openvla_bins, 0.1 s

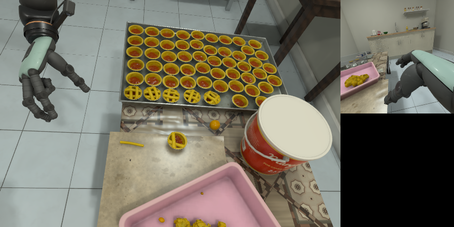R -217 -29 486, 50 79 36, -37 57 -74, 93, tips 15 -7 124, 25 100 126, 5 101 125, -11 40 66, -27 37 60. Camera 1169, 13 -55 -83

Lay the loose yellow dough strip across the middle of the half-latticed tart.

134 129 131 127 120 117 198 128 131 128 128 125 128 128 125 128 128 128 128 128 128 128
